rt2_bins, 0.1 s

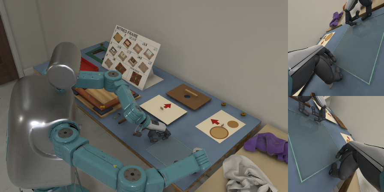R 645 -351 -3, 8 10 -99, 61 78 13, 10, tips 17 29 106, 18 65 108, 6 43 74. L 561 -149 -4, 12 -2 -99, -98 14 -12, 10, tips 17 -29 105, 18 -65 107, 6 -43 74. Base. Camera 131 -1042 973, 29 76 -58, 93 -36 0

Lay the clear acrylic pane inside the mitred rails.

0 127 129 128 128 128 128 229 128 128 128 128 128 128 128 128 128 128 127 128 128 128 128 228 128 128 128 128 128 128 128 128 128 128 128 128
